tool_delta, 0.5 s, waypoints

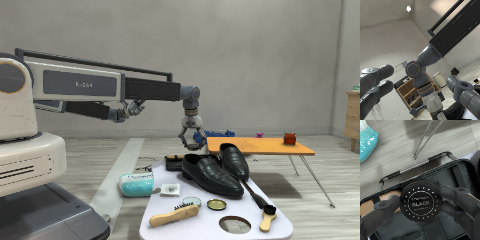R 60 270 1053, 7 98 18, 96 -2 -27, 49, tips 0 -33 145, 12 32 146, -12 34 147. L -164 72 1112, 70 -38 -61, -28 64 -71, 68, tips 0 43 145, 12 -42 146, -12 -43 146. Camera 608, 0 14 99, 100 0 0

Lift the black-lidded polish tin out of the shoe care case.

R507419386559529491485t500517496i500487497m500486497 Lt500501500i500500500m500500500
